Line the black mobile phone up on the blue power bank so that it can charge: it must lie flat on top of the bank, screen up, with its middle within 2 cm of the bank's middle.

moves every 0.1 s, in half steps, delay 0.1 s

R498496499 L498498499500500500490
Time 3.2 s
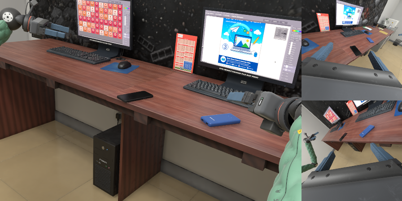C521 R564559410480529594591540507110e506593265 L416546553597519513513504401110e284620496

L505502498
L521508495
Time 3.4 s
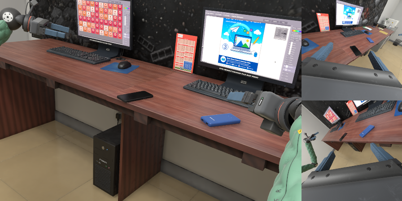C521 R564559410480529594591540507110e506593265 L416546553597519513513504401110e284620496

L544520489497494505500
L567534483493490512500
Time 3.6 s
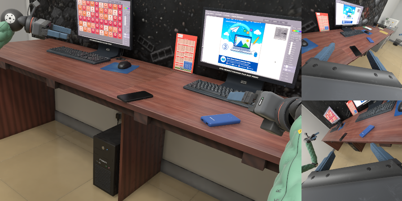C521 R564559410480529594591540507110e506593265 L419547552597519514513504401100e285620496

L584544478490484519500e575504512
L586546478489480526500e586502513
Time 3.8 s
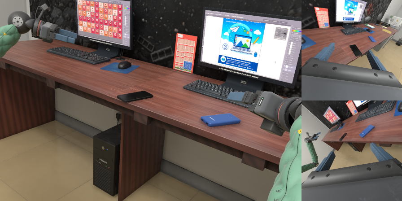C521 R564559410480529594591540507110e506593265 L428552551595525517517502402100e290620497

L588548474488478527500e592498514
L584550474488478527500e595496512
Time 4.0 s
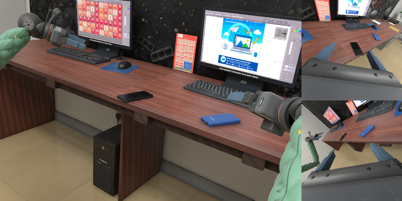C521 R564559410480529594591540507110e506593265 L440559547589538525527499404100e304620499

L581552475488480527500e598498506
L581554475486480527500
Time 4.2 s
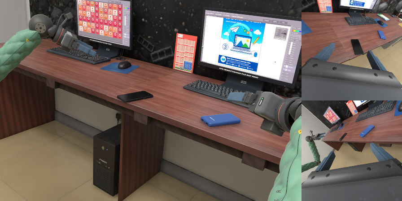C521 R564559410480529594591540507110e506593265 L447563545584546528533498405100e308620499

R496496500 L582556478486478527500
L581558479488478527500
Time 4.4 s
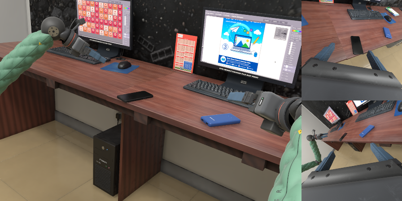C521 R564559410480529594591540507110e506593265 L459571542575558533542496409100e324620500

L576562484488478527500
L573566486488478527500
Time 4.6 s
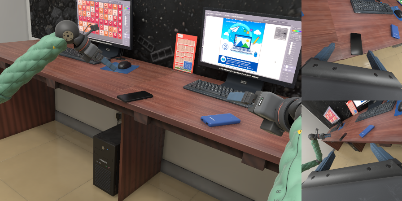C521 R564559410480529594591540507110e506593265 L468578541566566535550497413100e334618499

L572568493489480526500e569456523
L571572499488482523500e543430552
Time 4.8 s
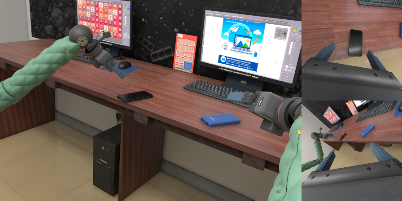C521 R564559410480529594591540507110e506593265 L476586539556574537556499417100e342614501

L555566511492488516500e524430553
L542558515495494509500e520460526
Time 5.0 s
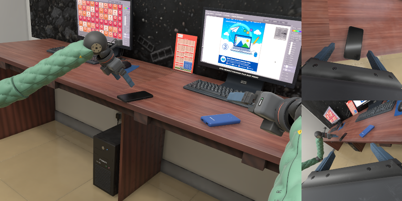C521 R564559410480529594591540507110e506593265 L483594540549579537561500421100e344607507

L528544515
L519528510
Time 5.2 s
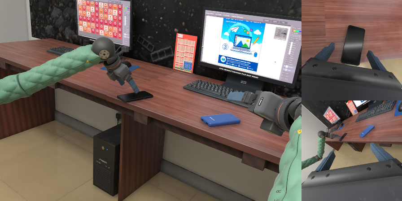C521 R564559410480529594591540507110e506593265 L486598542547580537561500421100e345605508

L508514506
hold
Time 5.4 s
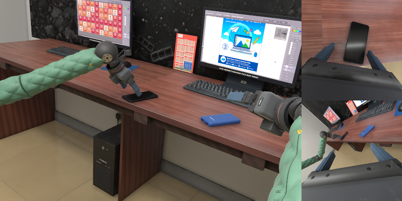C521 R564559410480529594591540507110e506593265 L488601543547580537561500421100e346605507

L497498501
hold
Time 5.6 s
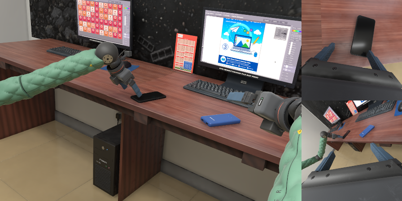C521 R564559410480529594591540507110e506593265 L488601543548580537561500421100e346605507

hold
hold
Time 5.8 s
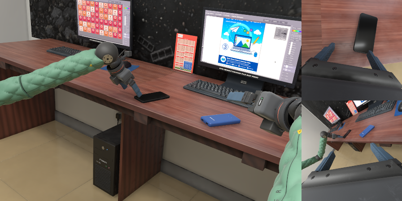C521 R564559410480529594591540507110e506593265 L488601543548580537561500421100e346605507

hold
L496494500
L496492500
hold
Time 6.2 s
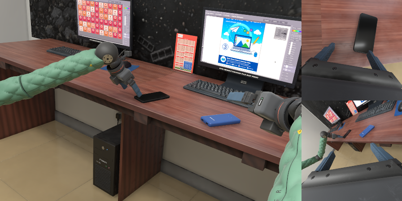C521 R564559410480529594591540507110e506593265 L488601543548580537561500421100e346605507

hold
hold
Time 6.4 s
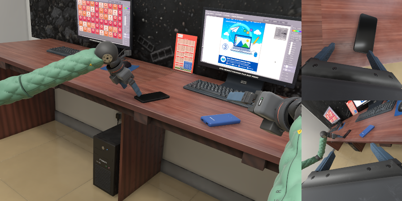C521 R564559410480529594591540507110e506593265 L488601543548580537561500421100e346605508

L507496499
L521494502
L540492505e541476504
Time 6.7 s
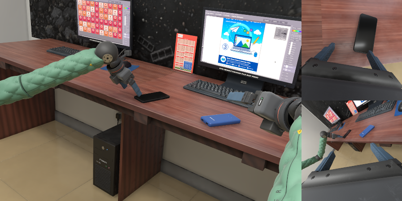C521 R564559410480529594591540507110e506593265 L489600543548580537561500421100e348605507

L556492509500502500500e547452518
L565492509e556452514
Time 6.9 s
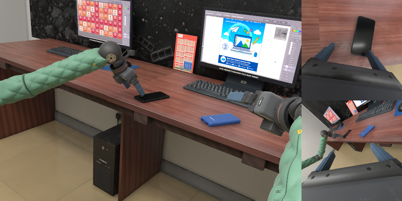C521 R564559410480529594591540507110e506593265 L493600544547580537561500421100e350603508

L561496509500502500500
L551504506
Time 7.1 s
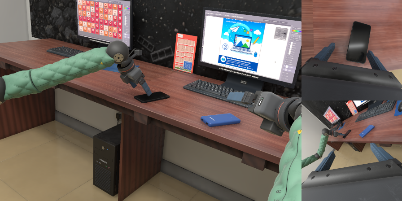C521 R564559410480529594591540507110e506593265 L502600545548580536560500420100e358596510

R496494498 L540512505501502498500
L525520504
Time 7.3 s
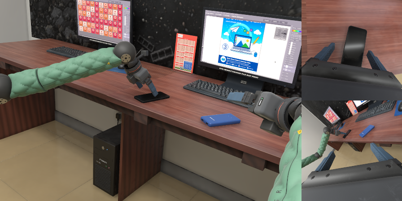C521 R564559410480529594591540507110e506593265 L506600546548580536560500420100e361595509

L512522502
L506518501
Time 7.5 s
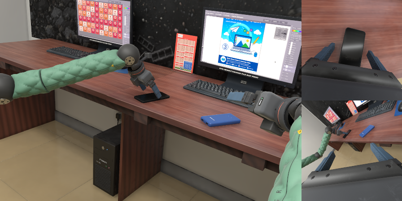C521 R564559410480529594591540507110e506593265 L509603546548580536560500420100e363595508

L502510501
hold
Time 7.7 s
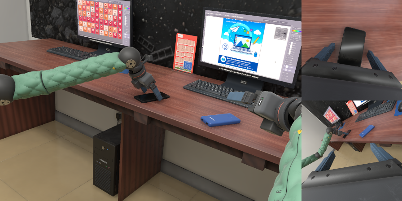C521 R564559410480529594591540507110e506593265 L511606547548580536560500420100e363596507

hold
hold
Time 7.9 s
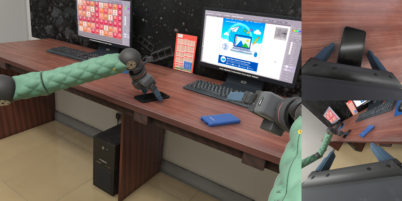C521 R564559410480529594591540507110e506593265 L511606546549580536560500420100e363596507

L498496499500500500460
hold
hold
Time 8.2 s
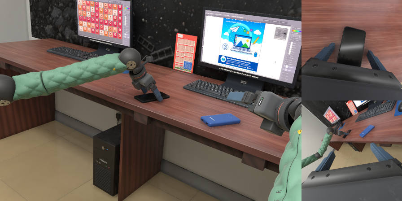C521 R564559410480529594591540507110e506593265 L511606546548580536560500420098e363596507

hold
hold
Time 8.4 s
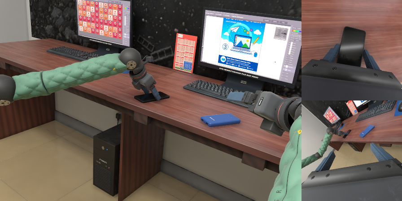C521 R564559410480529594591540507110e506593265 L511606546548580536560500420072e364596507

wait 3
L499486497e511488501
L505472494e514472512
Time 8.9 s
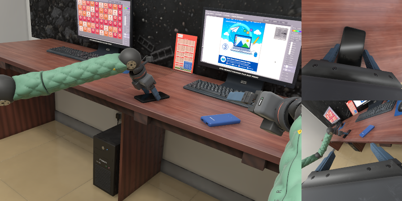C521 R564559410480529594591540507110e506593265 L511606546548580536560500420072e364596507

L517454484e525454518
L531444471500502500500
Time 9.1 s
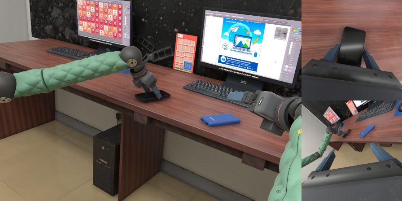C521 R564559410480529594591540507110e506593265 L513602545548580536560500420072e365591510

L554440454500504500500
L568450443500508500500
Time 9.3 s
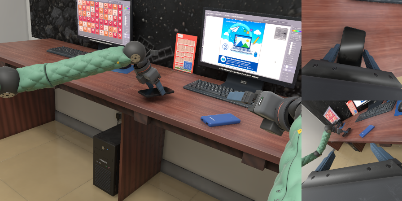C521 R564558410480529594591540507110e506593265 L516597542549580536559500419072e367589510

L576458436500510500500
L577468434501510498500
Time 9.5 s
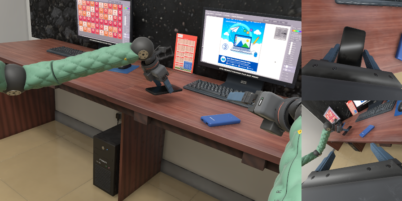C521 R564559410480529594591540507110e506593265 L525593536549580534556500417072e374585508

L579476431501512498500
L582482430500512500500
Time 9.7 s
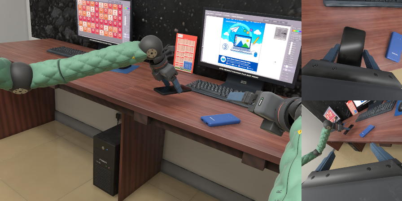C521 R564559410480529594591540507110e506593265 L535590527551580532552500415072e385581504

L581486432498512499500
L582492430499512497500
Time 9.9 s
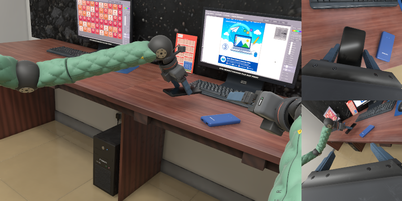C521 R564559410480529594591540507110e506593265 L545589519552580529548500412072e393577499

L578498433501510498500e573458455
L578504433500510500500e573454451
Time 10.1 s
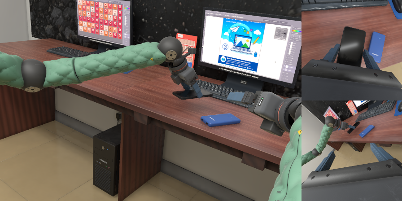C521 R564559410480529594591540507110e506593265 L554589512554580527545500411072e400574495

L577508434500510500500e574446449
L572514436501510498500e571452447
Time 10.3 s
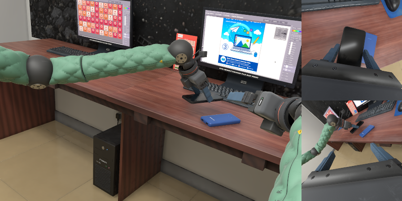C521 R564559410480529594591540507110e506593265 L563591505554580524541500409072e407568491

L558514449501506498500e561466444
L546520459501504498500e555472447
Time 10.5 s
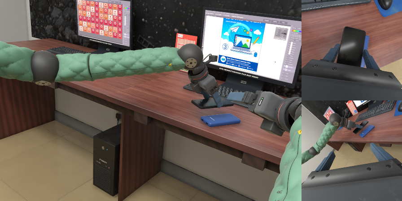C521 R564559410480529594591540507110e506593265 L570593499555580523539500408072e413565486

L529516475e540472462
L515512485e528480472
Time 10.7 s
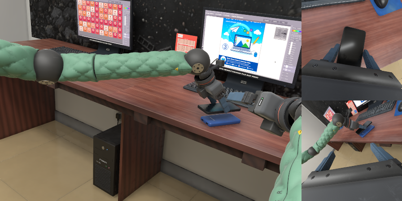C521 R564559410480529594591540507110e506593265 L573595496556580523538500408072e415563484

L503502495e520488479
hold
